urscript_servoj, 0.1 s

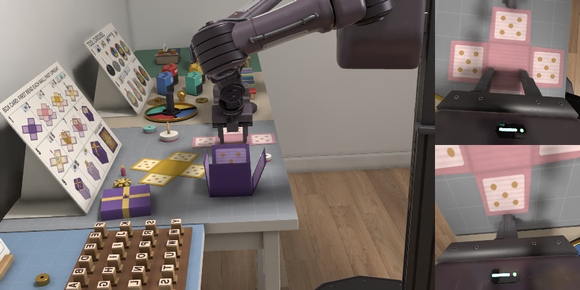R joints 86 39 -112 93 -67 -6 39, 473 -203 12, 1 -4 -100, 97 25 0, 0. L joints 74 26 -105 99 -41 -14 79, 433 -54 17, 13 -46 -88, -96 -26 0, 55. Torso joints 742. Base. Camera 42 1320 568, 28 -88 -37, -96 -28 -6
servoj([1.4994, 0.6830, -1.9611, 1.6310, -1.1628, -0.1098, 0.6879]) # right
rq_move(255) # right
servoj([1.2906, 0.4596, -1.8291, 1.7318, -0.7174, -0.2499, 1.3719]) # left
rq_move(126) # left
set_torso([0.742])
set_base([0.000, 0.000, 0.0000])

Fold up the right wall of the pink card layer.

servoj([1.4996, 0.6817, -1.9574, 1.6386, -1.1594, -0.1076, 0.6867]) # right
servoj([1.2847, 0.4542, -1.8334, 1.7209, -0.7121, -0.2492, 1.3647]) # left
